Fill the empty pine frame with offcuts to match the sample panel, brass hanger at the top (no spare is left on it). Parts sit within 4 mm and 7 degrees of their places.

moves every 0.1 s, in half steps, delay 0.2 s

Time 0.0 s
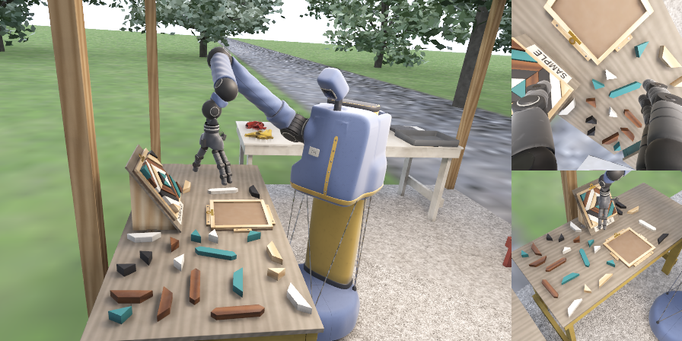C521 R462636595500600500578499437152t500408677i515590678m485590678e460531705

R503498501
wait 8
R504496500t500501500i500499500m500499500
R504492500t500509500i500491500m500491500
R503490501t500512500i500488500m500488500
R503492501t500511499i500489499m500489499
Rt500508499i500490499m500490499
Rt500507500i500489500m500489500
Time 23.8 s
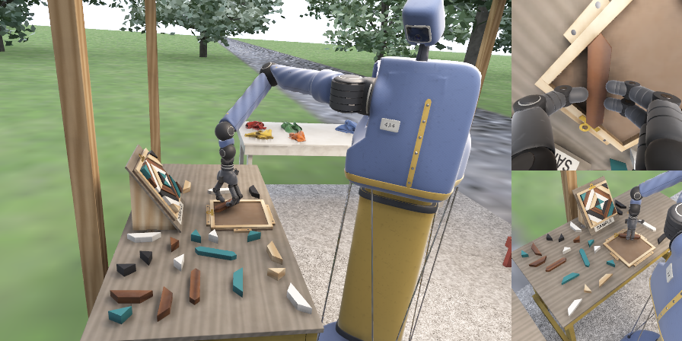C521 R476695646501600498580498440025t500475659i515523660m485523660e524546722

R500508500
R500502500
hold
R500498500
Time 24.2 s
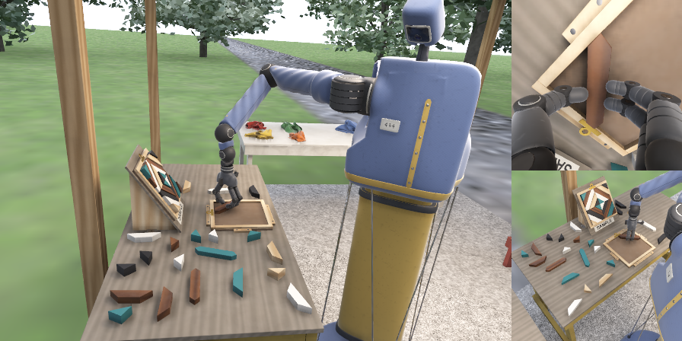C521 R476698647501600498580498440025t500475659i515523660m485523660e524548722

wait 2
Rt500507497i500494498m500495498
R502496499t500502499i500498499m500498499
R502490499t500499500i500501500m500501500
R500486500t500498500i500502500m500502500
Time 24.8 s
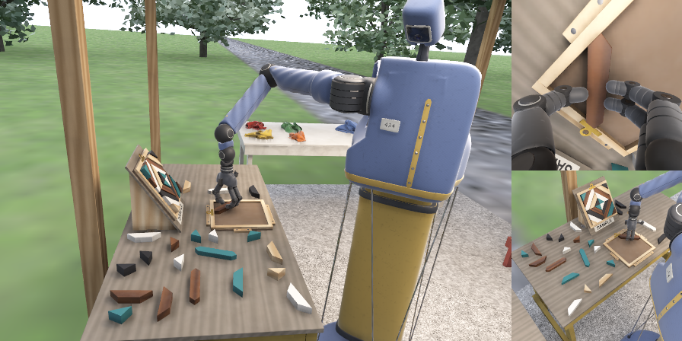C521 R475698647501600498580498439025t500475659i515523660m485523660e524548722

R500478507500502500500t500496500i500504500m500504500
R499474514500506500500i500503500m500503500
R497480533500512500500t500498500e528496515
R493490554500520500500e535500518
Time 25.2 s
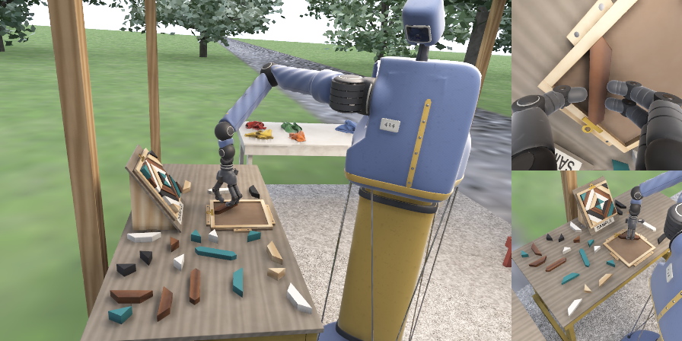C521 R475695648501600498579498439031t500473659i515526660m485526660e525546723

R488496576501528502500e544498522
R486498596503534501500e547500523
R485498608503538501500e552502524
R482498612501542502500e554502523
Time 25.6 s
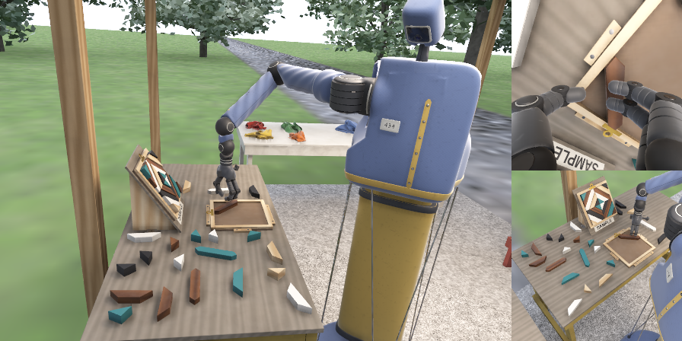C521 R473693662501600498567498426033t500471659i515527660m485527660e533545727

R484498611501540502500e547504518
R485496601503536501500e533510512
R487496581503530501500
R490500560503524501500
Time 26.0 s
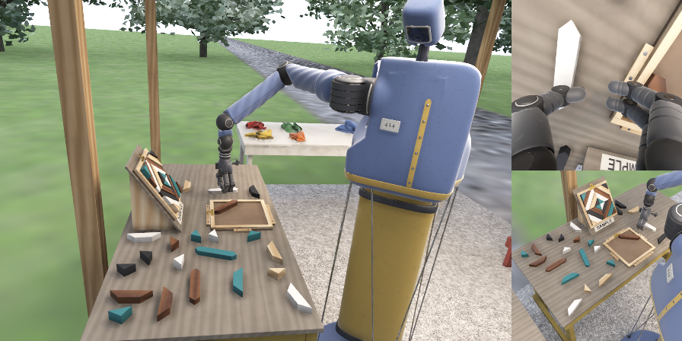C521 R469693686500600498543498410033t500471659i515527660m485527660e546544732

R494502539503516501500
R498508523503510501500
R499508510
R500506500
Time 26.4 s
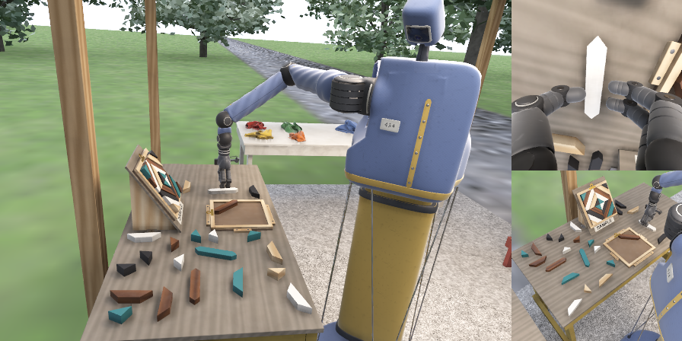C521 R467694698500600499528499404033t500471659i515527660m485527660e550545734

R501502497500500500500
hold
hold
hold
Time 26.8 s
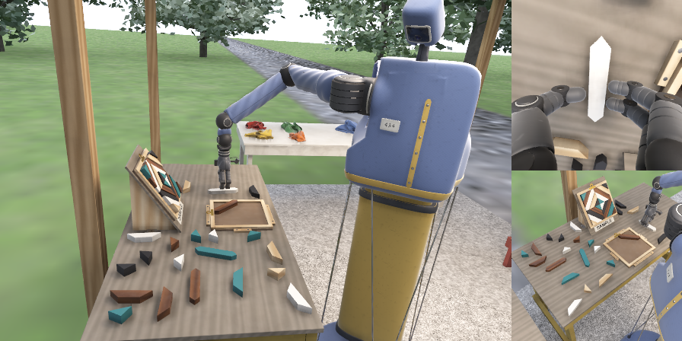C521 R467695699500600499527499404033t500471659i515527660m485527660e550546734

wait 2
R501504494
R500512493
R501518494503500501500e482520494
R501518497e485522495
R501512497
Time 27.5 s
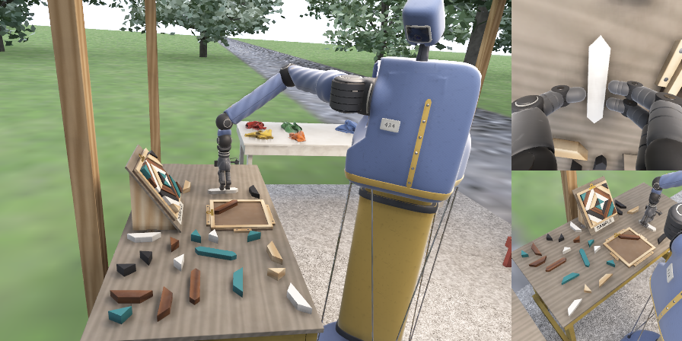C521 R467697699500600499527499404033t500471659i515527660m485527660e550547734

R501506497t500506500i500495500m500496500
R501502497m500495500
Rt500506500i500495500m500495500
R501500497t500499499i500499499m500500499
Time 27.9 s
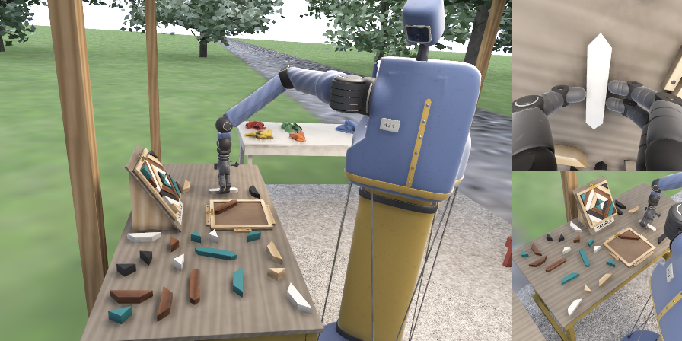C521 R467700699499600500527500404031t500472659i515526660m485526660e549549733

R501500497t500502498i500497498m500498498
R502494496
R501484494
R503464489500502500500t500503499m500498500
R503448482500504500500e506486501
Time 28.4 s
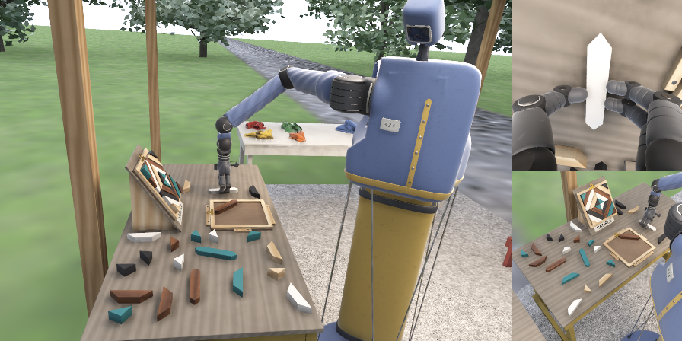C521 R467700699499600500527500404026t500475658i515523660m485523659e549549733

R507444465500510500500t500504499m500498500
R511454449499516498500t500504498i500496499m500497499
R513472426499522498500t500505498m500496499
R513488407500528500500i500495499e470524490
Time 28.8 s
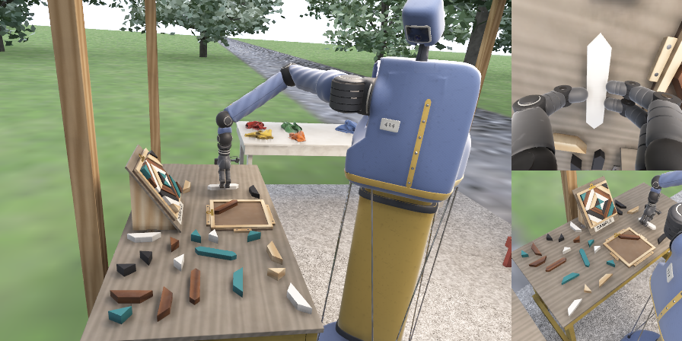C521 R468691695499600500523500403026t500475659i515523660m485523660e551545734

R516494389500534500500t500506497i500495498m500495498e464536487
R519496375499538498500t500507497i500494498e451540481
R524498368499540498500e437536473
R522498369500542500500t500508496i500493497m500494497e428534467
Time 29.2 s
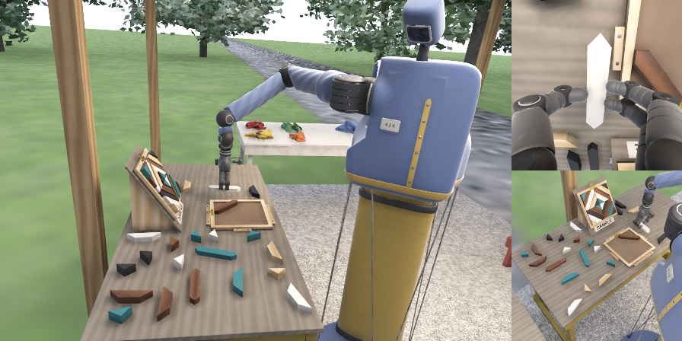C521 R471688676499600500503500400025t500475659i515523660m485523660e547548733

R521498367500542500500e423538463
R521496370499540498500e418532459
R521496379499538498500t500509495i500492497m500493497e418528454
R521498389499534498500e416522448
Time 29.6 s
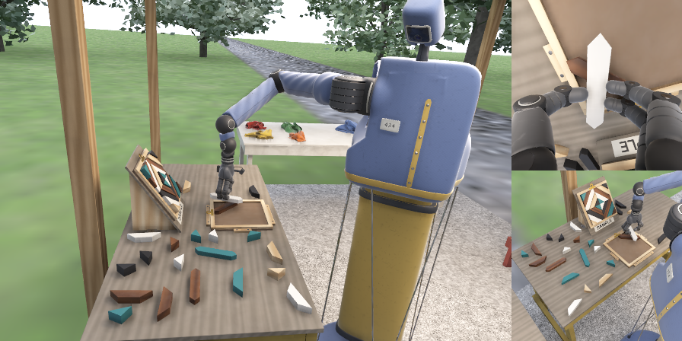C521 R475688648499600500472500404025t500475659i515523660m485523660e534555727

R514498409500528500500e423504451
R513496426499522498500e426476452
R509496450497516499500e449476463
R509498469497510499500
